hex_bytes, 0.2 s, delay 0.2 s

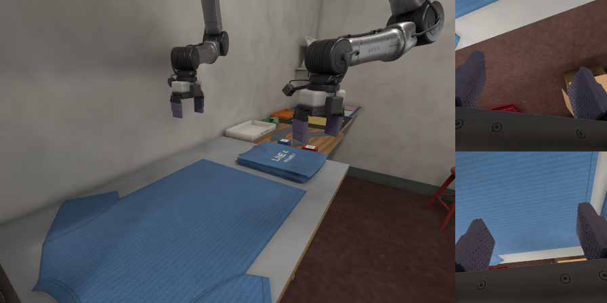R -137 163 797, 0 100 0, 59 0 81, 94. L 219 163 539, 0 100 0, 91 0 41, 94. Base. Camera 1232, 0 37 93, 100 0 0

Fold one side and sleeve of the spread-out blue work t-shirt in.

800800800800800800000800800800800800800000AD8800800
